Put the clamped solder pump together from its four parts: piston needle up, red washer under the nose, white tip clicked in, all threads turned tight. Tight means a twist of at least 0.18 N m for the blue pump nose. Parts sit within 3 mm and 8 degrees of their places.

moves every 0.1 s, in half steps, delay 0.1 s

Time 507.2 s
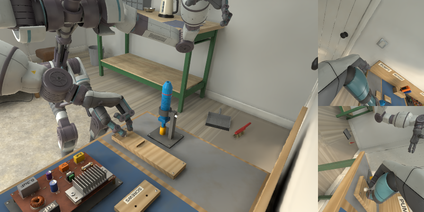C530 R481612401561570463564483574000t521543653i524573655m509555593e331530378 L545522467458540418409474533119t521514652i530370654m506370654e546581596

Ri500495500
Rt500505500i500495500
Rt500502499i500498499
Rt501505498i501495498m500500498
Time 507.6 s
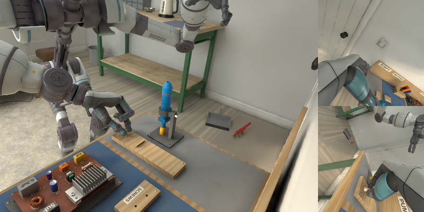C530 R481612401561570463564483574000t521547654i524569656m509555593e331530378 L545522467458540418409474533119t521514652i530370654m506370654e546581596

Rt501508497i501492497m500499496
Rt501509497
Ri502491497m500500496
Rm500500496
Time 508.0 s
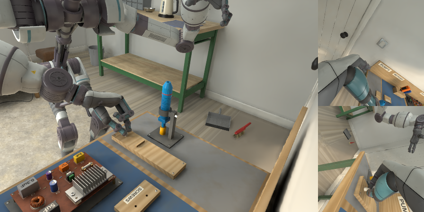C530 R481612401561570463564483574000t522548653i525568655m509554590e331530378 L545522467458540419409474533119t521514652i530370654m506370654e546581596

Rm500500496
Ri501492497m500500496
hold
Rm500500496
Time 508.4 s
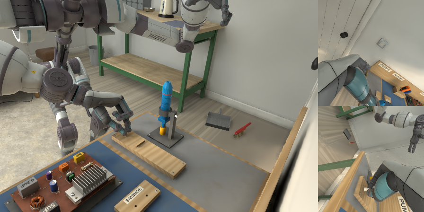C530 R481612401561570463564483574000t522548653i525568655m509554585e331530378 L545522467458540418409474533119t521514652i530370654m506370654e546581596

hold
Rm500500496
Rt501510497i501490497m500501497
R500496500t502511497
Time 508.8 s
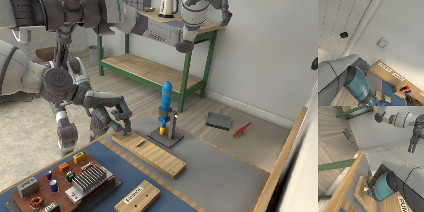C530 R481612401561570463564483574000t521548653i525568655m509554581e331530378 L545522467458540418409474533119t521514652i530370654m506370654e546581596

R500492500i502489496m500501499
R500486500
R500480500
R502468501
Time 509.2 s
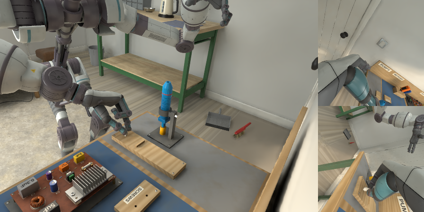C530 R480611401561570463565483574000t522548653i525568655m509555579e331528378 L545522467458540418409474533119t521514652i530370654m506370654e546581596

R507456502
R516436504
R527420507
R534412511
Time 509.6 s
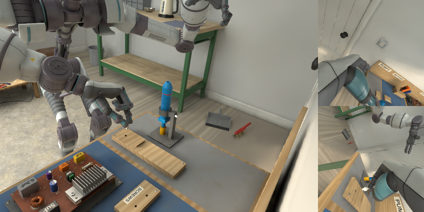C530 R482602401561570463564483574000t522548653i525568655m509555579e332519379 L545522467458540419409474533119t521514652i530370654m506370654e545581596

R539408512
R543406513
R545408515
R548408516
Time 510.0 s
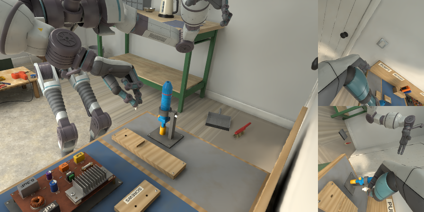C530 R490583403561570463564483574000t522548653i525568655m509555579e339500384 L545522467458540418409474533119t521514652i530370654m506370654e546581596

R545418513
R531446508
R516474506
R509486502
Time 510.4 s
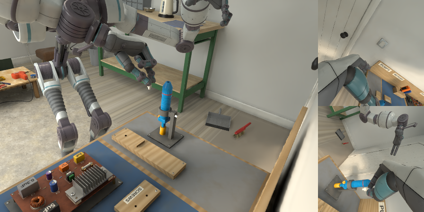C530 R498567406561570463565483574000t522548653i525568655m509555579e348482391 L545522468458540418409474533119t521514652i530370654m506370654e546581596

R508486500499500498500
R511486501e501506498
R510486506e501508496
R510484506e501508496
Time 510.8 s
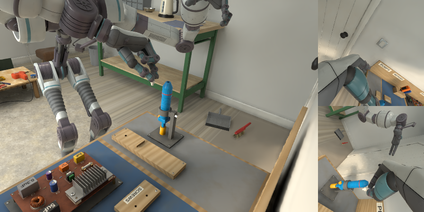C530 R500564406561570463565483574000t522548653i525568655m509555579e349481392 L545522467458540419409474533119t521514652i530370654m506370654e546581596

R511484503e503508495
R511484501e500510494
R516482504e504514491
R532474510e517524485
